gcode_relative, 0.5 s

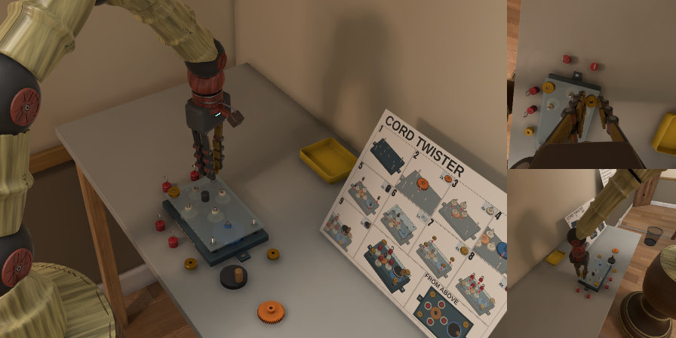R 536 319 85, 1 1 -100, 94 35 1, 24. Base. Camera 42 -740 1034, 38 67 -64, 87 -50 -1

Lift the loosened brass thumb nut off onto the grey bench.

G91 G1 X5.2 Y13.7 Z5.4 A0.2 B0.2 C-18.1 S0.0
